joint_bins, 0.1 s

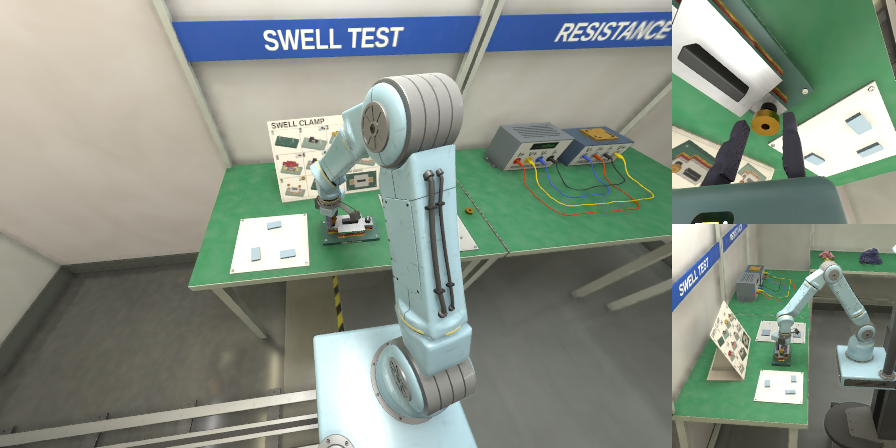R joints -11 28 7 114 -17 45 -50, 496 130 79, 0 0 -100, -87 50 0, 40. Torso joints 457. Base. Head -8 50. Camera 17 174 635, 64 -9 -76, -13 -99 0

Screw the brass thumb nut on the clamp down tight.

136 128 136 130 122 127 90 143 128 128 128 128 128 128
